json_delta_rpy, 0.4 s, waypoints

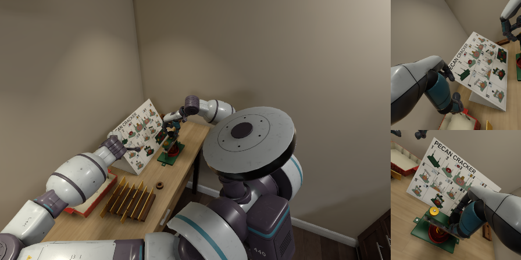R 694 -251 180, 2 0 -100, 93 38 2, 19, tips 21 31 153, 24 85 154, 9 56 87. L 731 79 233, 33 -7 -94, -84 43 -32, 23, tips 24 -28 133, 25 -89 136, 9 -54 93. Base. Camera -61 406 1011, 51 -59 -63, -73 -68 6

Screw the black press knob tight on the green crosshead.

{"right": {"position": {"x": -1.0, "y": 1.1, "z": 1.5}, "grip": 0.21, "thumb": {"thumb_x": -9.2, "thumb_y": -2.9, "thumb_z": -0.4}, "index": {"index_x": 7.9, "index_y": 4.0, "index_z": 0.1}, "middle": {"middle_x": 0.0, "middle_y": 0.0, "middle_z": -0.8}}, "left": {"position": {"x": -0.5, "y": 0.5, "z": 0.2}, "thumb": {"thumb_x": 0.1, "thumb_y": -0.1, "thumb_z": 0.0}, "index": {"index_x": -0.2, "index_y": -0.8, "index_z": -0.1}, "middle": {"middle_x": 0.0, "middle_y": -0.3, "middle_z": -0.3}}, "base": {"forward": -0.1, "left": 0.0, "turn_left": 0.0}}
